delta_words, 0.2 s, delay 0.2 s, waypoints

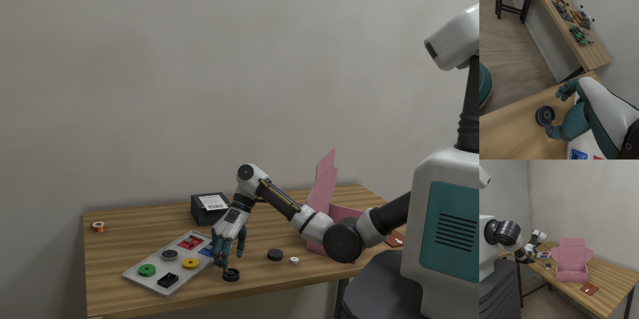R 6 648 1063, 0 100 0, -59 0 -81, 59, tips 15 10 124, 24 84 125, 6 84 125, -10 40 66, -21 39 60. Base. Camera 1510, 1 32 95, 100 -4 0

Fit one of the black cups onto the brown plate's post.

R down 39 open 1t500500500i500499500m500500500r500500501l501500499 B500500500
